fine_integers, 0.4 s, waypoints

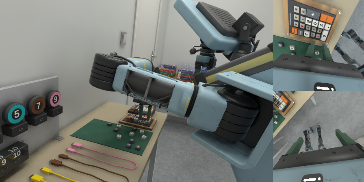R 330 -156 233, 0 0 -100, 0 -100 0, 110. L 467 78 50, 0 0 -100, -89 -46 0, 25. Base. Camera -35 717 398, 64 -72 -27, -73 -68 10
33014,-15584,23326,-31405,4,-8,11000,46651,7799,4993,26851,-16275,-49,2500,0,0,0

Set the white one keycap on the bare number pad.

33054,-15563,23295,-31413,6,0,11000,46118,21357,4682,28225,-13877,38,2500,-1,5,2
